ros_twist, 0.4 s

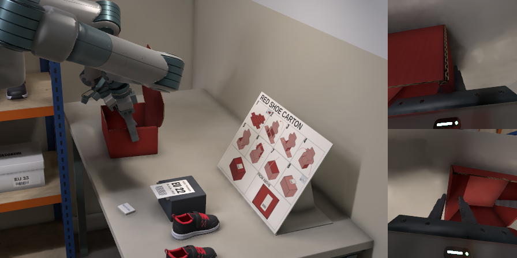R 543 86 81, 26 0 -97, 33 94 9, 40. L 656 289 22, 55 -20 -81, 35 94 0, 9. Base. Camera -314 -1428 898, 54 73 -42, 81 -58 3

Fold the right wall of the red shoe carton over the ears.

right_twist: {linear: {x: 0.054, y: -0.047, z: -0.078}, angular: {x: -0.36, y: -0.68, z: -0.03}}
right_gripper: {position: 0.040}
left_twist: {linear: {x: 0.000, y: 0.003, z: -0.001}, angular: {x: 0.00, y: 0.00, z: 0.00}}
left_gripper: {position: 0.008}
cmd_vel: {linear: {x: 0.000, y: 0.000}, angular: {z: 0.000}}
